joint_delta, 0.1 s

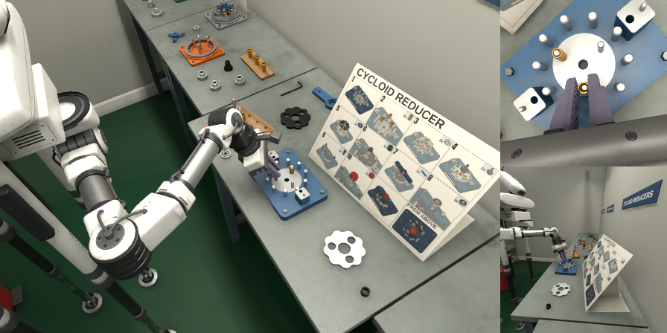R joints 89 95 -87 130 69 -78 -111, 673 -193 63, 45 -20 -87, -42 -91 0, 12. Torso joints 596. Base. Camera 411 -754 846, 21 60 -77, 90 -42 -9

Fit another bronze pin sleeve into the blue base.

R500496492501491503502488 B500500500
